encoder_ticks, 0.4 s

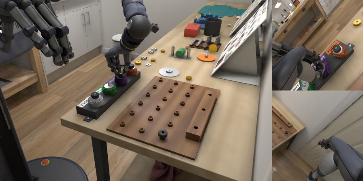R joints 98 70 -61 126 -97 97 -126, 440 -278 332, 0 0 -100, 100 0 0, 96, tips 15 -12 123, 21 106 124, 4 106 125, -13 107 122, -28 104 102. L joints 96 28 -113 94 117 -100 -145, 428 166 75, -1 -1 -100, 89 -45 0, 17, tips 15 -31 124, 25 -62 125, 6 -63 125, -10 -43 56, -22 -42 51. Torso joints 710. Base. Camera 703 -587 472, -24 83 -51, 96 27 -1
3161,2841,1360,3484,947,3155,610,96,15,-12,123,21,106,124,4,106,125,-13,107,122,-28,104,102,3144,2361,764,3115,3378,914,404,17,15,-31,124,25,-62,125,6,-63,125,-10,-43,56,-22,-42,51,710,0,0,2048

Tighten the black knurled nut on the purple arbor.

3159,2845,1359,3487,946,3151,610,96,15,-12,123,21,106,124,4,106,125,-13,107,122,-28,104,102,3147,2338,763,3146,3317,884,323,2,14,-51,117,23,-53,122,6,-52,120,-11,-44,55,-21,-41,51,711,0,0,2048
